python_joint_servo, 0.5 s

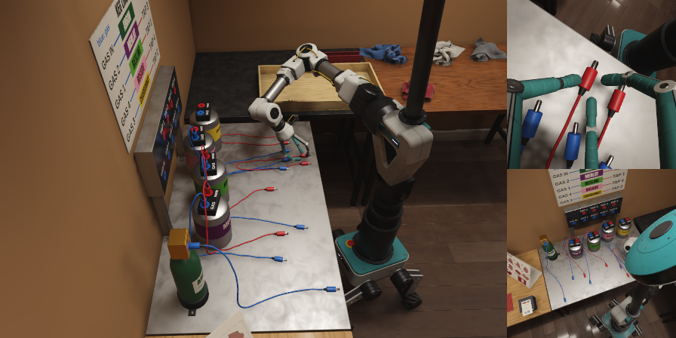R joints 116 84 -126 118 -73 95 137, 252 -327 21, -52 14 -85, 26 97 0, 29, tips 0 -22 199, 18 11 199, -18 10 199. Torso joints 241. Base. Camera 848 792 1181, -22 -68 -70, -94 33 -2
arm.servo_j([2.028, 1.473, -2.198, 2.063, -1.281, 1.662, 2.392])
arm.gripper.move(0.029)
arm.move_thumb(0.000, -0.022, 0.199)
arm.move_index(0.018, 0.011, 0.199)
arm.move_middle(-0.018, 0.010, 0.199)
torso.move(0.241)
base.move(0.000, 0.000, 0.000)

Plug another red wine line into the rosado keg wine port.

arm.servo_j([2.014, 1.472, -2.203, 2.058, -1.290, 1.645, 2.387])
arm.gripper.move(0.036)
arm.move_thumb(0.000, -0.023, 0.199)
arm.move_index(0.020, 0.012, 0.199)
arm.move_middle(-0.023, 0.013, 0.201)
